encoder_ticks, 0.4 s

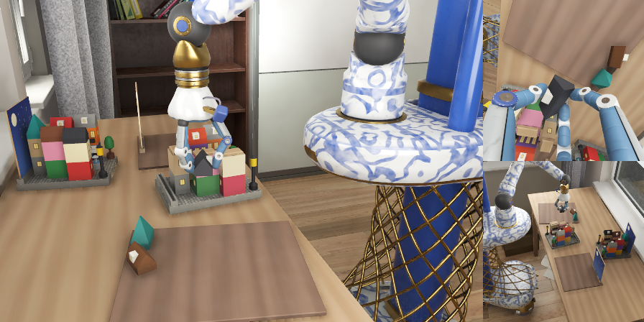R joints -58 50 -62 108 54 57 -20, 495 97 148, 0 1 -100, 98 -17 0, 32, tips 0 -35 147, 15 10 146, -15 10 146. Torso joints 531. Base. Camera 617 835 447, -26 -89 -37, -96 28 -1
1393,2616,1338,3278,2662,2702,1825,32,0,-35,147,15,10,146,-15,10,146,531,0,0,2048

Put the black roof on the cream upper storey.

1424,2514,1384,3367,2578,2621,1436,17,0,-21,142,12,2,143,-12,3,144,531,0,0,2048
